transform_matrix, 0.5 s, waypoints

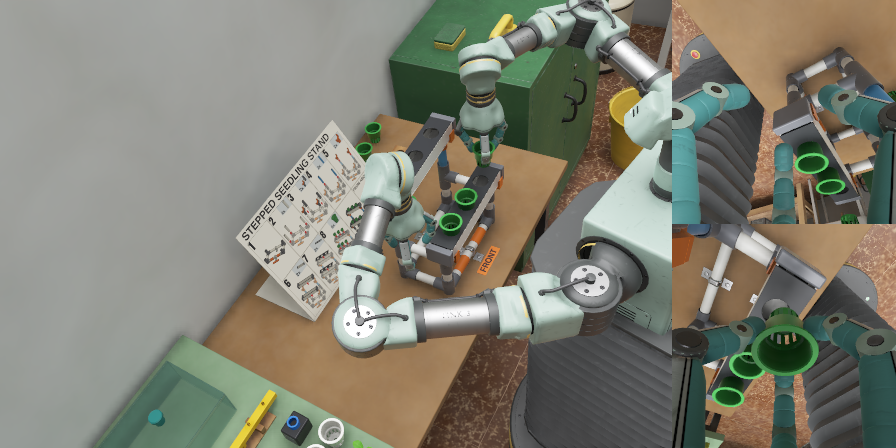R 452 -64 281, 0 0 -100, -98 -22 0, 37, tips 0 -25 146, 22 13 146, -24 14 146. L 415 242 270, -1 -6 -100, 98 20 -2, 62, tips 0 39 146, 34 -19 146, -34 -20 146. Base. Camera -194 786 1329, 56 -36 -75, -70 -68 -20
right matrix: 0.217 -0.976 -0.002 0.452 -0.976 -0.217 -0.002 -0.064 0.002 0.003 -1.000 0.281; gripper: 0.037; thumb: 0.000 -0.025 0.146; index: 0.022 0.013 0.146; middle: -0.024 0.014 0.146
left matrix: -0.206 0.979 -0.006 0.415 0.977 0.205 -0.065 0.242 -0.062 -0.019 -0.998 0.270; gripper: 0.062; thumb: 0.000 0.039 0.146; index: 0.034 -0.019 0.146; middle: -0.034 -0.020 0.146
base: 0.000 0.000 0.000

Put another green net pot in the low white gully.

right matrix: 0.208 -0.978 0.004 0.450 -0.978 -0.208 -0.003 -0.047 0.004 -0.003 -1.000 0.249; gripper: 0.022; thumb: 0.000 -0.018 0.144; index: 0.013 0.007 0.142; middle: -0.015 0.008 0.143
left matrix: -0.206 0.979 -0.006 0.415 0.977 0.205 -0.063 0.241 -0.060 -0.019 -0.998 0.270; gripper: 0.061; thumb: 0.000 0.038 0.146; index: 0.033 -0.019 0.146; middle: -0.033 -0.020 0.146
